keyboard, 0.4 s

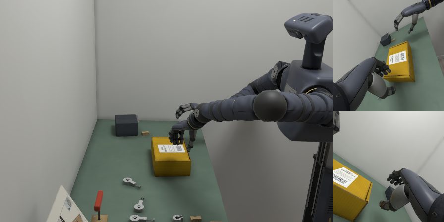R 111 685 1700, -70 71 -7, -70 -71 -7, 62, tips 15 8 124, 21 86 125, 4 85 125, -13 86 122, -27 88 109. L 100 665 1403, -6 99 9, 54 11 -83, 42, tips 15 -18 124, 21 -75 126, 4 -75 126, -13 -76 121, -27 -78 109. Base. Camera 1678, 1 35 94, 100 -4 0

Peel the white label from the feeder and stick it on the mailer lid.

esc
